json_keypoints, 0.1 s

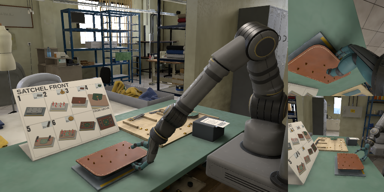R 372 336 55, 90 27 -35, -42 26 -87, 44, tips 12 11 104, 18 68 105, 4 68 105. Base. Camera -171 805 450, 70 -67 -24, -69 -72 -1
{"arm": {"points": [264.3, 302.9, 97.1, 385.2, 327.5, 83.0, 358.3, 344.0, 27.1], "thumb": [12.5, 11.0, 104.5], "index": [18.1, 67.6, 105.3], "middle": [3.8, 67.9, 105.4]}, "base": [0.0, 0.0, 0.000]}

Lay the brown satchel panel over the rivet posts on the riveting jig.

{"arm": {"points": [252.3, 308.4, 97.6, 374.4, 324.6, 81.9, 348.3, 342.8, 26.8], "thumb": [12.6, 10.9, 104.5], "index": [18.2, 67.8, 105.9], "middle": [3.8, 66.1, 104.6]}, "base": [0.1, -0.2, 0.000]}
